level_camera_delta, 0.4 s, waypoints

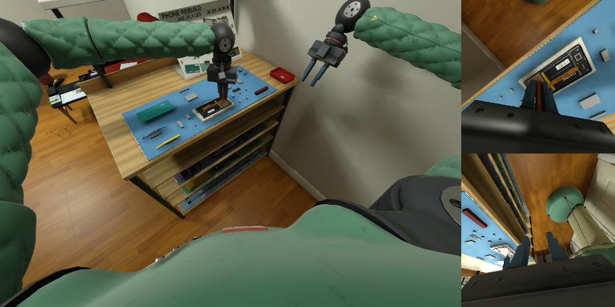R 305 347 573, -39 87 -31, 62 0 -79, 34. L -32 420 581, 0 100 0, -98 0 19, 12. Base. Camera 504, 0 83 55, 100 0 0

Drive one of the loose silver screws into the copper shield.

R500500500 L500502500500587499488 B500500500
